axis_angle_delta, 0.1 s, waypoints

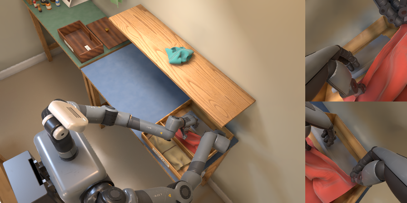R 748 -144 926, -3 4 -100, 86 52 0, 0, tips 16 43 124, 24 50 124, 6 50 126, -13 47 121. L 722 7 878, 19 -4 -98, -98 -5 -19, 44, tips 17 -16 123, 26 -77 125, 6 -77 124, -15 -77 121. Base. Camera 42 -456 2259, 36 44 -82, 82 -57 5

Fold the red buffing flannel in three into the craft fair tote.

right position: 0.0 0.1 0.0; rotation: -0.14 0.13 -0.98 0.5; thumb: 0.6 3.3 -1.7; index: -0.1 -1.7 -0.9; middle: 0.0 -1.3 -0.7; ring: 0.0 0.0 0.0
left position: -0.3 1.3 0.0; gripper: 4.5; thumb: 0.0 0.0 0.0; index: 0.1 0.0 0.0; middle: 0.0 0.0 0.0; ring: 0.0 0.0 0.0
base: 0.0 0.0 0.0
